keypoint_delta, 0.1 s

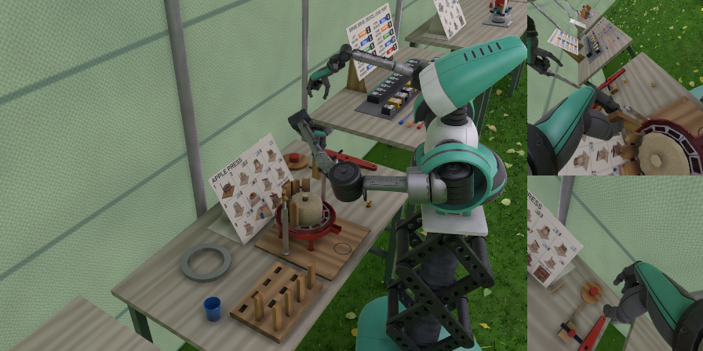R 196 917 1914, 0 100 0, -93 0 36, 27, tips 16 18 124, 15 77 125, 6 43 74, -10 40 66, -21 39 59. L 161 983 1545, 0 100 0, -56 0 -83, 9, tips 15 -34 125, 24 -57 126, 6 -59 125, -10 -42 56, -22 -41 51. Base. Camera 1309, -2 57 82, 100 4 0

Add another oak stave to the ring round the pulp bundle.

R500499499495501501503501498t500500500i500500500m500500500r500500500l500500500 L500537501505500509495500494t502483495i498508497m500506497r500500500l501500500 B500500500
